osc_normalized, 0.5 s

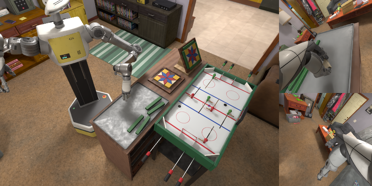R 376 -369 436, -1 0 -100, 91 -42 -1, 104, tips 9 -10 133, 25 112 135, 7 113 135, -11 113 131. L 508 265 78, 0 0 -100, -90 44 0, 35, tips 14 -25 134, 25 -74 135, 7 -78 135, -11 -45 64. Base. Camera 1293 -21 1129, -56 30 -77, 47 89 0

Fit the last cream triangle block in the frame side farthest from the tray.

[-0.002, 0.004, 0.002, 0.000, 0.000, 0.000, -1.00, 0.000, 0.000, 0.000, 0.000, 0.000, 0.000, 0.000, 0.000, 0.000, 0.000, 0.000, 0.000, -0.096, 0.715, 0.049, 0.002, 0.032, 0.459, 0.62, 0.000, -0.007, 0.000, 0.000, 0.000, 0.000, 0.000, 0.008, 0.000, 0.000, -0.004, -0.006, 0.000, 0.000, 0.000]
